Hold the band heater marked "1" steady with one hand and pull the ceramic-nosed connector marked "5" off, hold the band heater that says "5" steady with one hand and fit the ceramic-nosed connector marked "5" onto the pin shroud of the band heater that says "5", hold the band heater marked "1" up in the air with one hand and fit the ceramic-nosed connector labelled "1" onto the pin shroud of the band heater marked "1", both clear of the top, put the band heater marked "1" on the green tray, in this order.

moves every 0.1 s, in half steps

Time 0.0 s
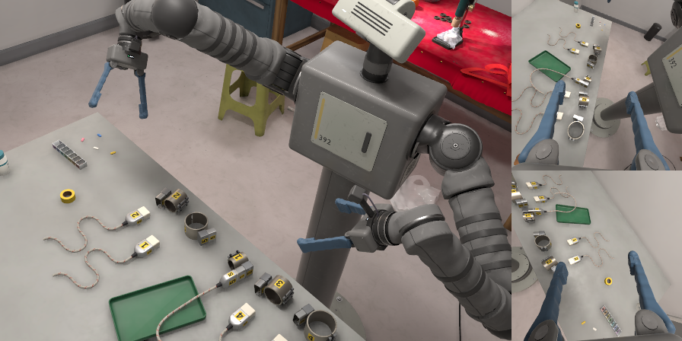C543 R427714525492568427415457469124e468632508 L552708433446564555564489576124e648724392

R500500500500500500460 L500500500500500500460
R508500511503502497460 L494502500499504501460
R518502530510504493460 L486504500496508501460
R533506557517506486500 L475508500490518504500
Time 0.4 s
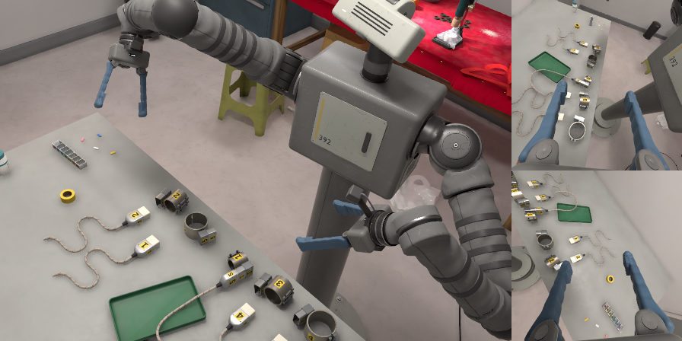C543 R428715528492570429414459469092e468632508 L551709433447564556567490574106e647723391

R547508583527508479460 L460510499483526505460
R559510602532510475474e493506504 L448514498479534507460
R569508612536512471500e490510504 L441516499477538508460
R576504613537514470500e489512505 L439516497476540509500
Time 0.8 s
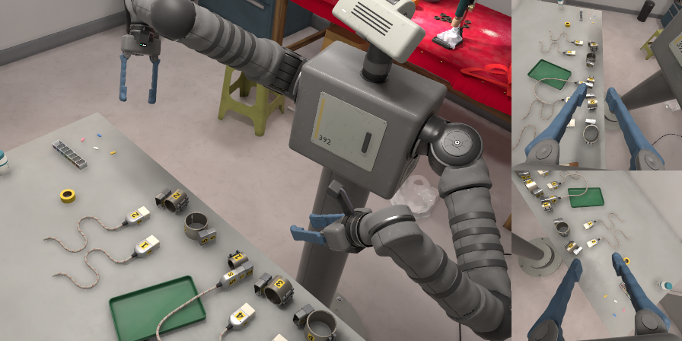C543 R438716544498582443408477469058e467633508 L543711433456569558580501560040e637719388

R578496613537514470500 L438516496473540509500
R581488608536514468500 L436516497473540509500
R586480603536516468500 L436516497473540509500
R589472595536516468500e490514498 L436518497476540509500
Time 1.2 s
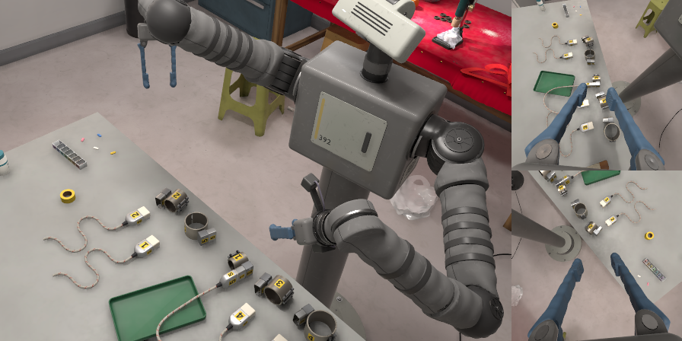C543 R451714562509591461403499476058e465635509 L532714432466575556591513539040e625712386

R592464589536518468500e492512497 L436518495476540509500
R596456582535518467500 L436518495474540511500
R598450575533520468500 L436516495473540509500
R598444567533520468500 L436516497473540509500
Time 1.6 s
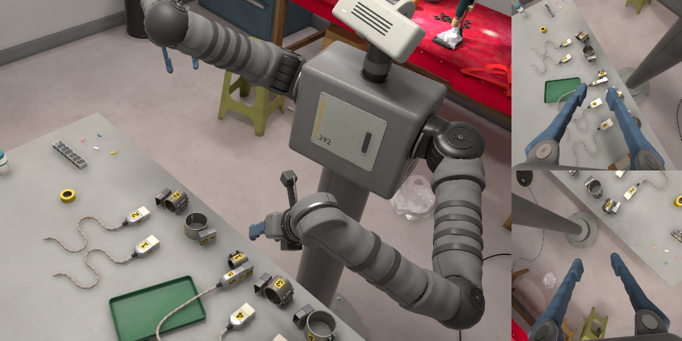C543 R467707575522595477403519488058e464637508 L522717431474581552597521514040e612704385

R597438557533522468500e495516491 L436516497473540509500
R598432547532524467500e496514490 L435518496474540511500
R598428539532524467500e496516490 L436516495474540511500
R600424529530526468500e496518487 L436516495474540508500
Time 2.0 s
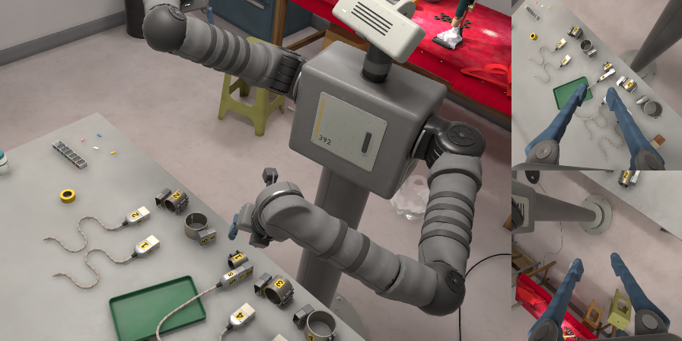C543 R483696583536593490407536506058e463640507 L511719431481587545596527488040e600696387

R596422519530526468500e495520486 L436516495474540508500
R596418507529528469500e496520484 L436516495473540509500
R593416496529528469500e497522483 L436516495474540511500
R592414486529530469500e498524480 L436516495474540511500
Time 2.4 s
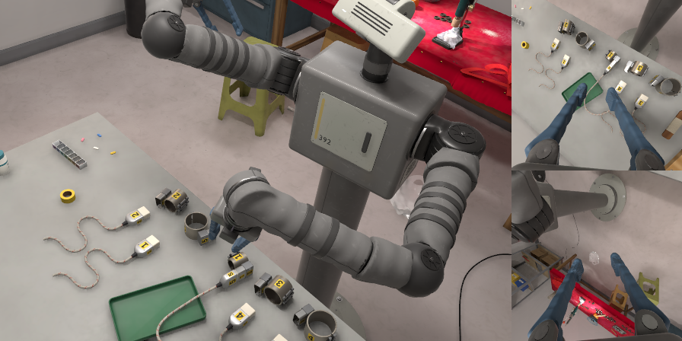C543 R499682584549587499417548527058e462642504 L501722430487592536588528462040e589688391

R590414478529530469500e492532483 L436516495474540511500
R587414466527532471500e478552491 L439516495476538509500
R583416453526532472500e476556492 L445514495477534508500
R580418442527534474500e482550490 L455510496481526507500
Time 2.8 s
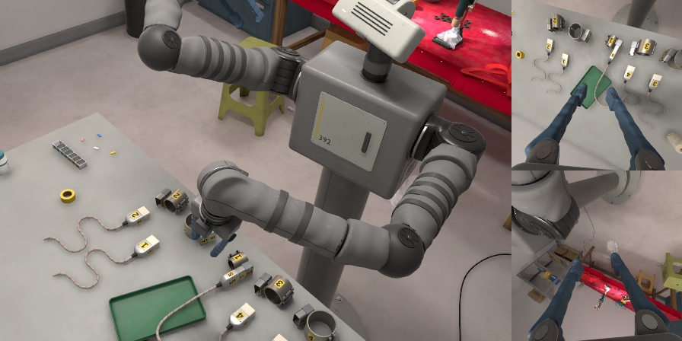C543 R513668579562578502431553549058e460649502 L491725429489596527577525441040e579682397

R576420432526536475500e490542484 L468508498486520505500
R569426422526536475500e493540481 L479504498
R565430415526536475500e493542481
R560436404524538476500e495544480 L496502499499502501500
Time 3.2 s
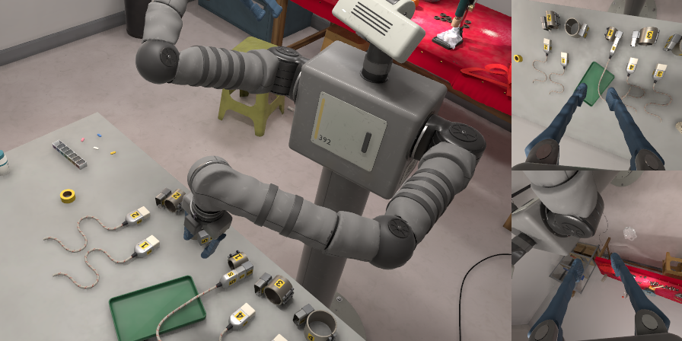C543 R524656566572570501449551569058e459655499 L487725429489597523572524435040e575680400

R556442394524540479500e495546483
R550448385524540482500e493548484 L500500500
R545456379524540482500e493552487
R538466372523542483500e490558490
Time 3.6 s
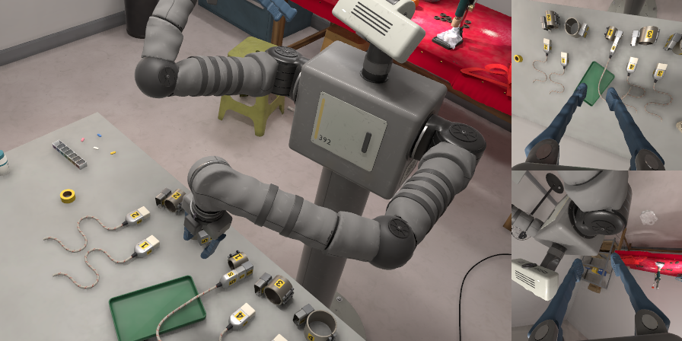C543 R533648548578563494471544585058e459663496 L487726429489597523572524434040e575680400

R532476366524542485500e487562496
R525488362524542488500e484566501
R520498359523542489500e484566507
R514508359523542492500e483566514
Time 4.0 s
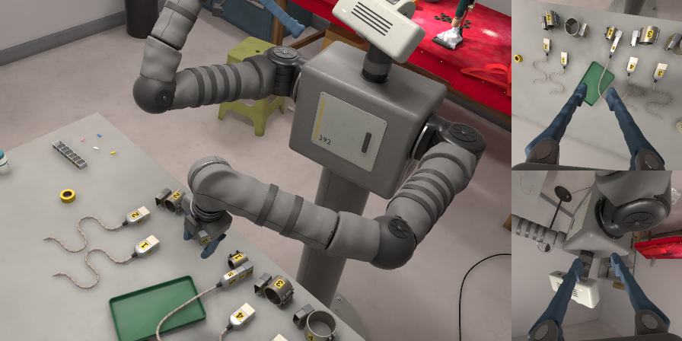C543 R537646525579559485494532595058e457673495 L487726429489597523572524434040e575680400

R507518357523544492500e481566518
R503530359523542495500e481566524
R497542361521542496500e481566527
R491554367521540499500e481562532
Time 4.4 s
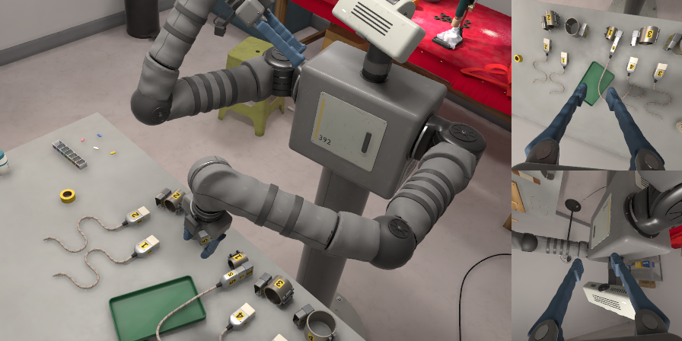C543 R538650502576560475517519597058e454684497 L487726429489597523572524434040e575680400

R485564370521540502500e482560534
R483574375520538503500e484556535
R480582381521538505500e485554536
R477590389520536506500e487552538
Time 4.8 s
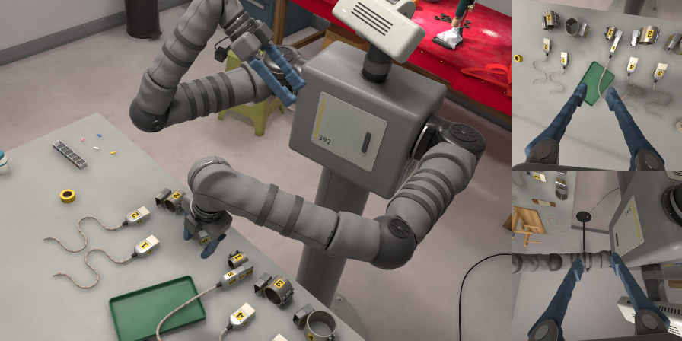C543 R535662482569565468536507593058e452694502 L487726429489597523572524434040e575680400

R472598396520536509500e488550539
R471606406518534510500e494552531
R469612413520532512500e497552528
R468618423520530512500e498550532
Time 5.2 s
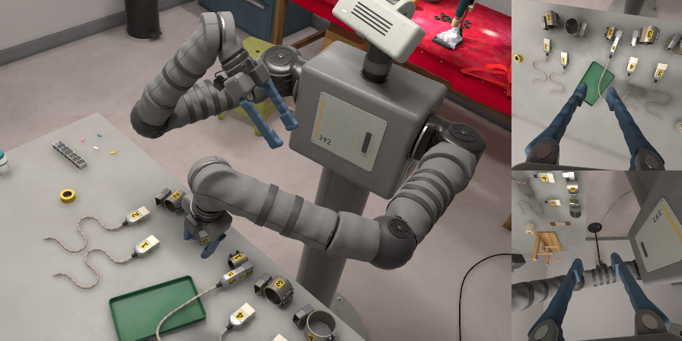C543 R530680466560572465552499585058e451702508 L487726429489597523572524434040e575680400

R466622430518528513500e496546537
R466626441518528516500
R466632450518526516500
R464634460518524516500
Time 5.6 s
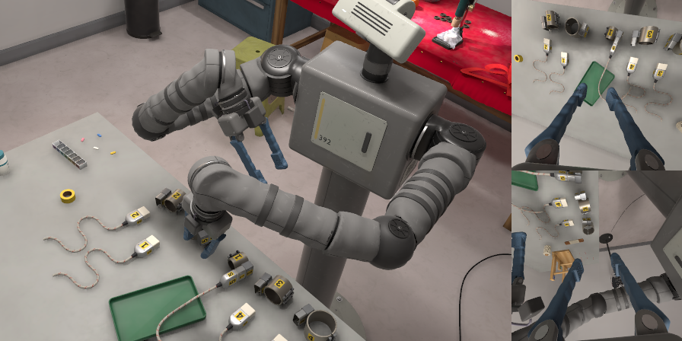C543 R525701456549580465564494576058e450710514 L487726429489597523572524434040e575680400

R464638468518522516500
R465638478518522519500
R468640487517518520500
R470640498517516520500
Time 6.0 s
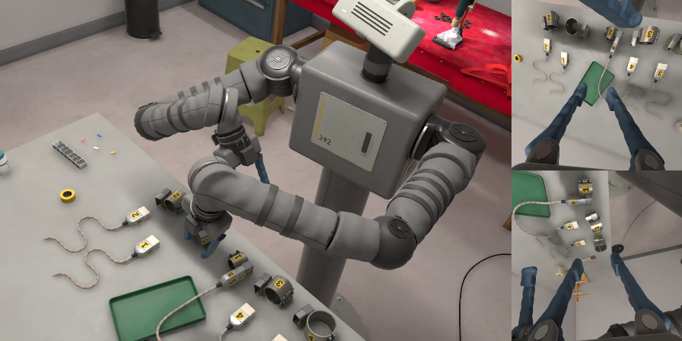C543 R520723452537588469573493568058e450716521 L487726429489597523572524434040e575680400

R470642507517514520500
R471640516517512520500
R474638525517512520500
R477636534517510520500
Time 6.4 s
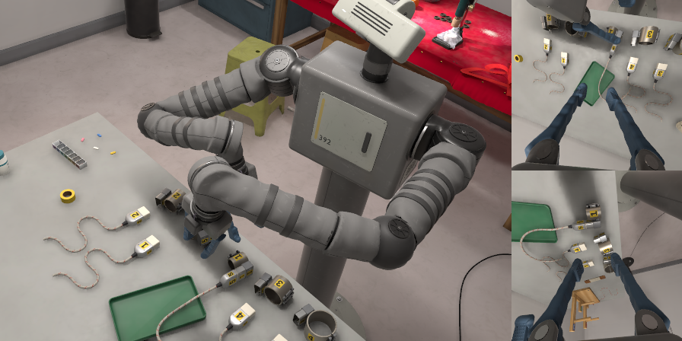C543 R515747455525594475578495562058e451721528 L487726429489597523572524434040e575680400

R479634542517508520500
R481624546515504519500
R485612545514504517500
R487592538511502514500
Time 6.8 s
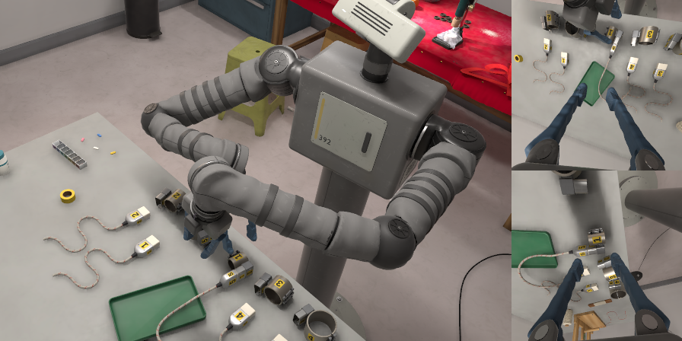C543 R512767462515597483580498559058e452726535 L487726429489597523572524434040e575680400

R491572531508502511500
R493548521505502509500
hold
hold
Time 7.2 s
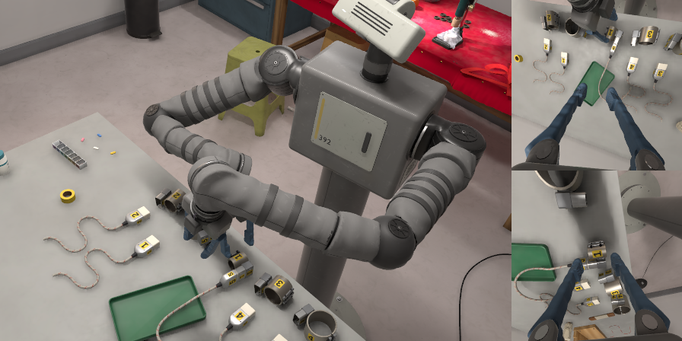C543 R511775465510598486581500559058e452728538 L487726429489597523572524434040e575680400

hold
hold
R500502500
R503512500
R504526499
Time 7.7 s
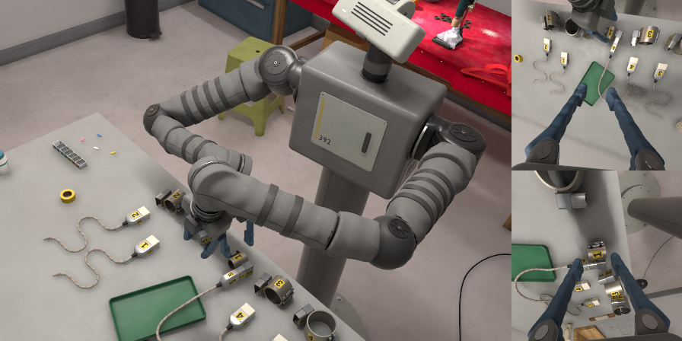C543 R511775465510598486581500559058e453728538 L487726429489597523572524434040e575680400

R506548497
R506564494
R504568496
R504560496
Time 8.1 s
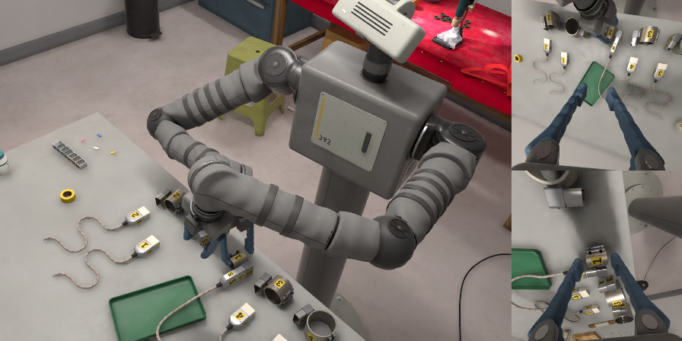C543 R512784465510599486581500558058e455733539 L487726429489597523572524434040e575680400

R503546497
R503532497
R501518499
hold
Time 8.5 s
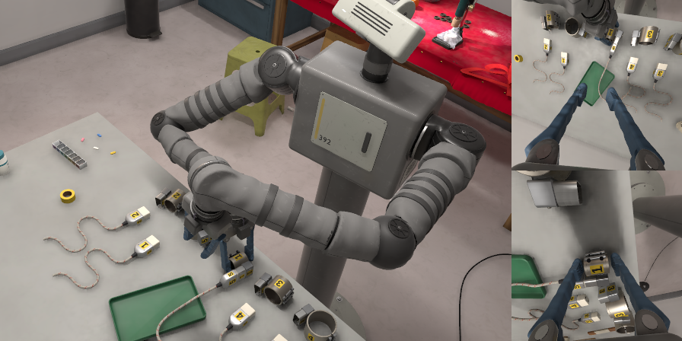C543 R512791464510599486581500559058e457736541 L487726429489597523572524434040e575680400

R500504500
R500502500500500500460
R500500500500500500460
R500500500500498500460
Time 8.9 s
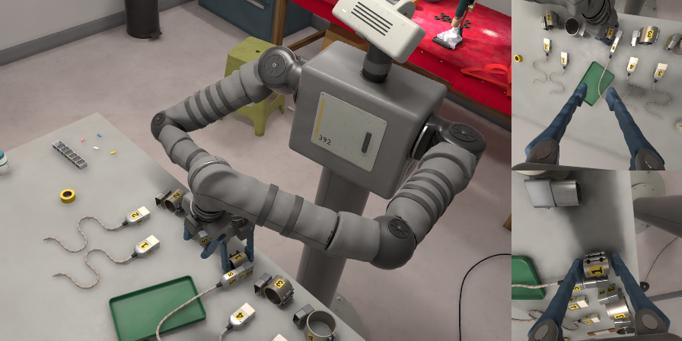C543 R512791464510598486581500559058e457736541 L487726429489597523572524434040e575680400

hold
R500500500500500500500
hold
hold
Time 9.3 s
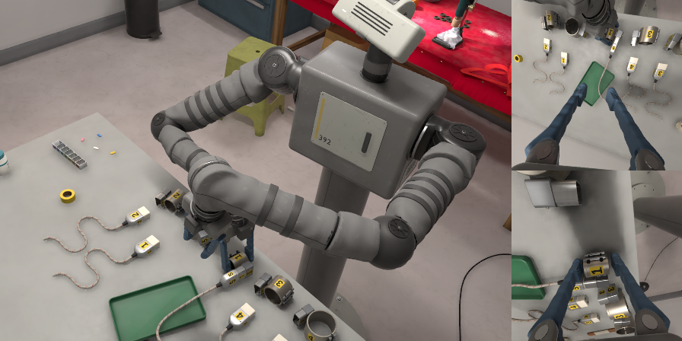C543 R512791464510598486581500559058e457736541 L487726429489597523572524434040e575680400

hold
R500500500500500500460
R500500500500500500490
R500502500500500500490
R500502500500500500490
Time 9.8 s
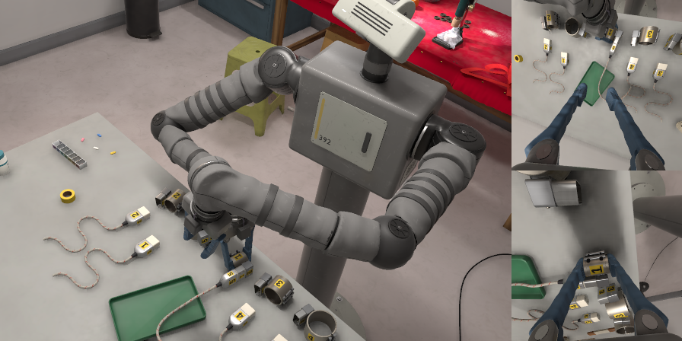C543 R512791464510598486581500559039e457736541 L487726429489597523572524434040e575680400

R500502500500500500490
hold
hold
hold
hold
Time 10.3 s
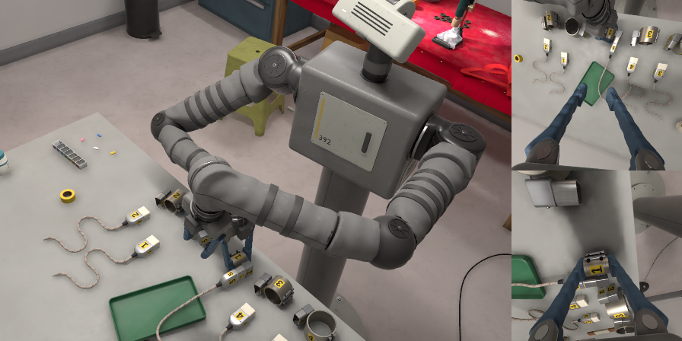C543 R512791464510598486581500559038e457736541 L487726429489597523572524434040e575680400

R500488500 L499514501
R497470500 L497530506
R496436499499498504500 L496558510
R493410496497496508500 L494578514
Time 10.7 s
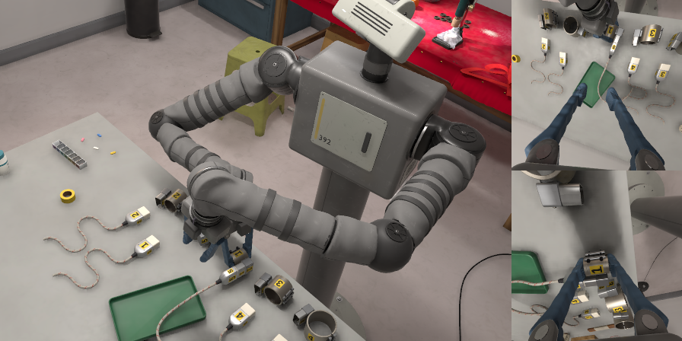C543 R512785464509599486581501559040e456734540 L487731430489597523572524434040e575682400

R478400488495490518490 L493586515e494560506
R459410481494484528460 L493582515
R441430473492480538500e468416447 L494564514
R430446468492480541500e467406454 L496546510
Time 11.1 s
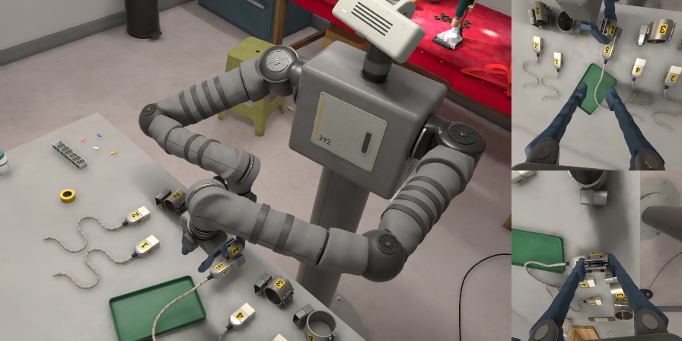C543 R505771461495598482574516566040e451723532 L486744432489597523572524434040e574691401

R424460465491480542500e467396463 L499526504
R422468462491480539500e469390471
R424476465492482535500e475396480 L500504500
R431478466492486530500e482410487
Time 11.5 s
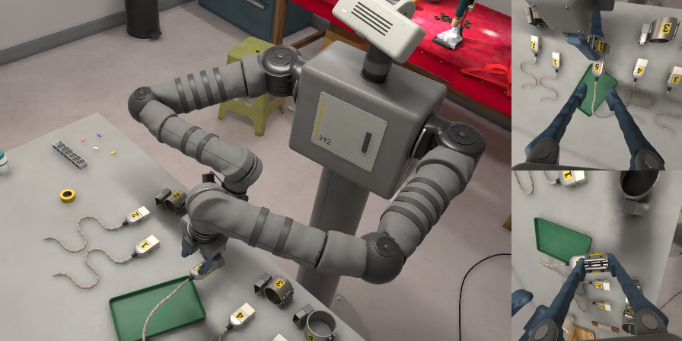C543 R493766455476594476561534572040e446706526 L486746433489597523572524434040e574693401

R444482473495490521500e489436494
R458486479495492515500e493458498
R475492488e496478501
hold
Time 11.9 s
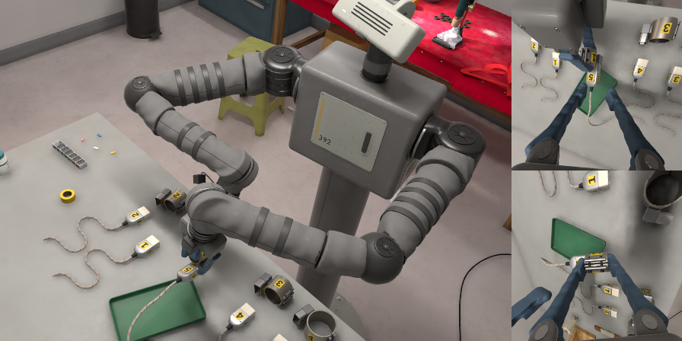C543 R486765452469591473554540574040e444698525 L485746433489597523572524434040e574693401

hold
hold
hold
R496498501500498500500 L497504500503500506500
R492498500500494500500 L494508500505498511500
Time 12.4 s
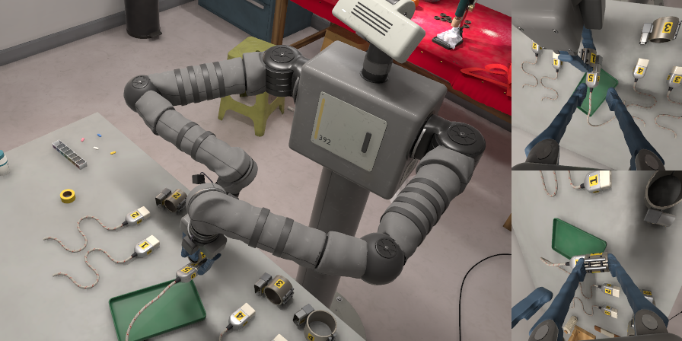C543 R486765452469591473554540574040e444698526 L485747433487596523571525435040e574694401

R482496498500486500500 L487514498511494520500
R473496498499480501500 L483520500514490529500
R465494498497474500500 L480524497518488536500
R459494498497468500500 L477526497519488540500
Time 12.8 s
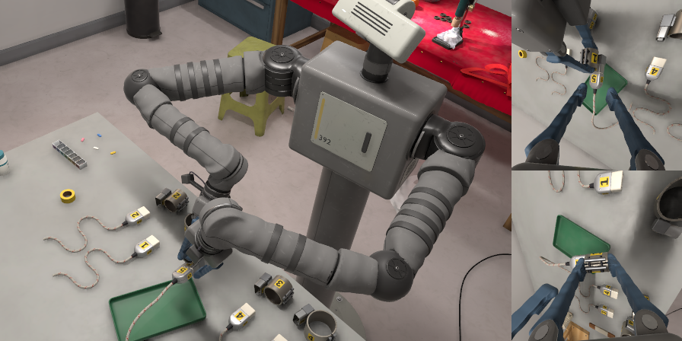C543 R481764451473591469545541580040e443697532 L483750432471591530569541441040e581703398

R453494498499466501500 L476526495520488541500
R453494498499464501500 L476528495520486541500
R453492498499464501500 L476528495522486543500e568612513
R453492498500464500500 L477526497522486543500e566614522
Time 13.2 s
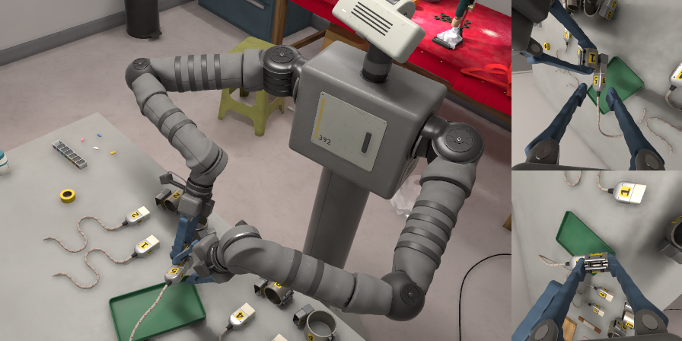C543 R473763451479591464527541587040e442696543 L478754432449578537561563452040e592719397

R451494498500466500500 L477526497520486544500
R452494496499466501500 L477526494520486544500
R456494498497468500500 L477526494519486543500
R459494498497470500500 L479524495520486541500
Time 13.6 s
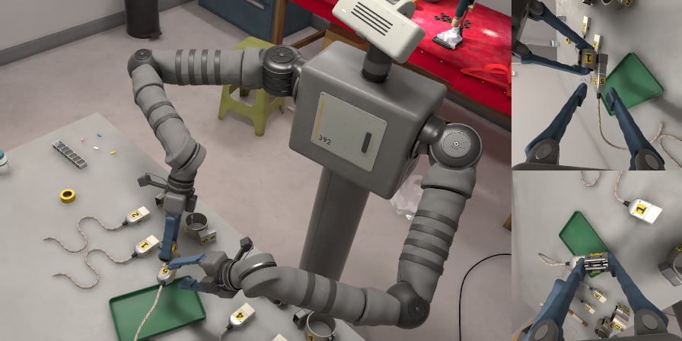C543 R466763451487591461510541591040e442694552 L475758431429558540547581464040e601736403

R466494499500474500500 L482522495518488536500
R472494499499480501500 L485520495515490533500
R480496500499486501500 L489514494511492526500
R486496500499490501500 L493510496508492517500
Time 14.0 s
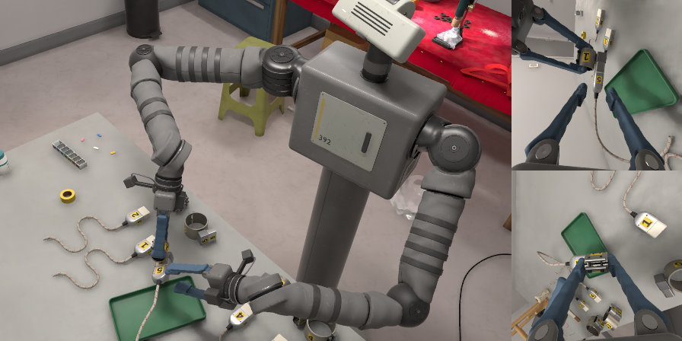C543 R461762450491591459499541591040e442693556 L472761430419542541533590474040e607748410

R492498500500494500500 L497506497504496510500
hold
hold
hold
hold
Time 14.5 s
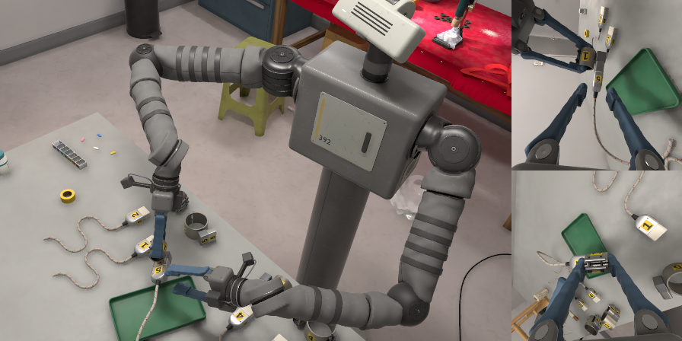C543 R461762450492591459498541591040e443693557 L472762430417539540531592475040e608750412

L491504503501500501500
L481508507
L470514512
L461516518
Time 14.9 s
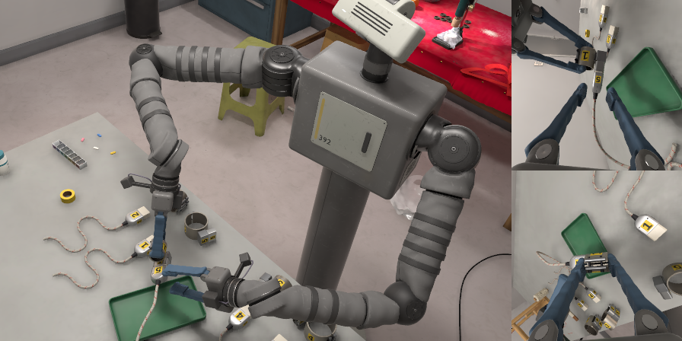C543 R461762450492591459498541591040e443693557 L470763431417538540530592476040e606751414

L461518518
L466514516
L473512512500500500500
L481508510
